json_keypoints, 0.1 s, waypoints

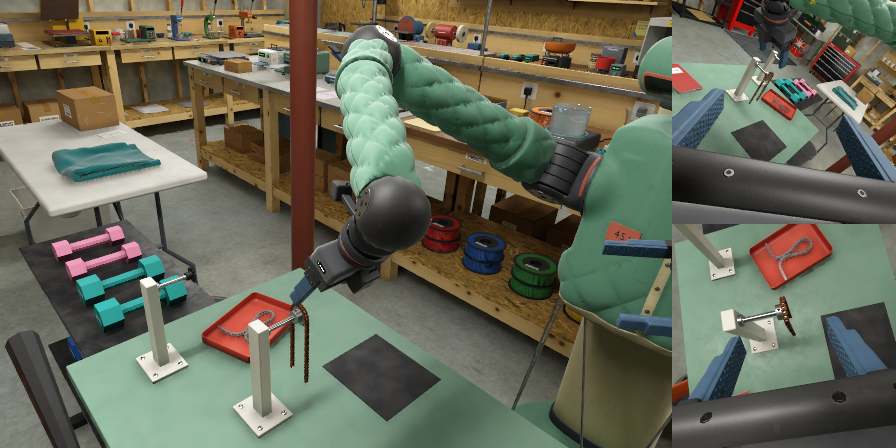R 810 -246 256, 0 -60 -80, -100 0 0, 79. L 575 72 328, 55 -83 -10, -77 -55 33, 110. Camera 1206 208 665, -61 -66 -45, -74 67 3
{"right": {"points": [810.4, -174.5, 352.3, 859.7, -246.4, 256.2, 760.5, -246.1, 256.2]}, "left": {"points": [509.5, 171.4, 340.2, 525.1, 36.2, 350.0, 625.0, 107.0, 306.5]}}

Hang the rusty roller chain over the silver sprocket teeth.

{"right": {"points": [809.9, -156.4, 388.4, 864.8, -228.2, 292.1, 754.5, -227.7, 292.0]}, "left": {"points": [509.6, 170.5, 340.5, 525.3, 35.3, 350.0, 625.2, 106.3, 306.7]}}
